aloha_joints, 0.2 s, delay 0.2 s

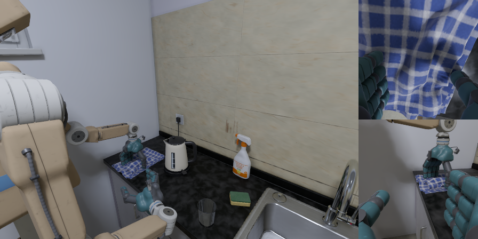R joints -8 8 76 102 -76 -22, 381 -65 926, 31 95 -4, 95 -31 -1, 109, tips 0 -69 181, 43 66 184, 14 66 184, -14 66 184, -43 66 184. L joints 38 4 46 4 -82 104, 593 213 834, 0 4 -100, 12 -99 -4, 123, tips 0 76 181, 43 -73 184, 14 -73 184, -14 -73 184, -43 -73 184. Torso joints 694. Camera -59 -652 1515, 76 55 -34, 58 -81 -3
[0.665, 0.071, 0.801, 0.074, -1.439, 1.823, 0.79, 0.000, 0.076, 0.181, 0.043, -0.073, 0.184, 0.014, -0.073, 0.184, -0.014, -0.073, 0.184, -0.043, -0.073, 0.184, -0.133, 0.135, 1.320, 1.775, -1.332, -0.378, 0.70, 0.000, -0.069, 0.181, 0.043, 0.066, 0.184, 0.014, 0.066, 0.184, -0.014, 0.066, 0.184, -0.043, 0.066, 0.184, 0.694]

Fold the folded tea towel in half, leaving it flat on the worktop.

[0.676, 0.072, 0.759, 0.078, -1.405, 1.822, 0.79, 0.000, 0.077, 0.181, 0.043, -0.073, 0.184, 0.014, -0.073, 0.184, -0.014, -0.073, 0.184, -0.043, -0.073, 0.184, -0.132, 0.135, 1.319, 1.775, -1.332, -0.378, 0.70, 0.000, -0.069, 0.180, 0.043, 0.067, 0.184, 0.014, 0.067, 0.184, -0.014, 0.067, 0.184, -0.043, 0.066, 0.183, 0.694]
